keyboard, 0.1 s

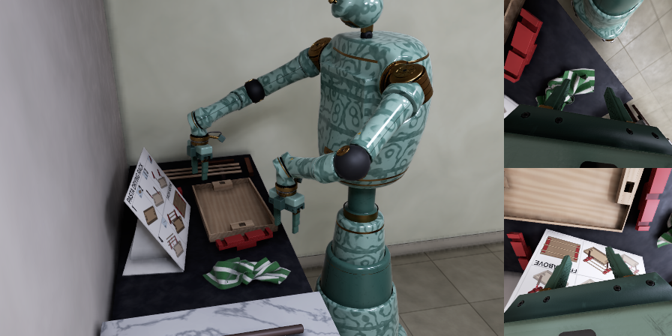R -222 779 1693, -7 100 -5, 57 0 -82, 64. L 84 835 1394, 0 100 0, 72 0 -70, 64. Base. Camera 1002, -1 41 91, 100 3 0

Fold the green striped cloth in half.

B 2 10 -0.2
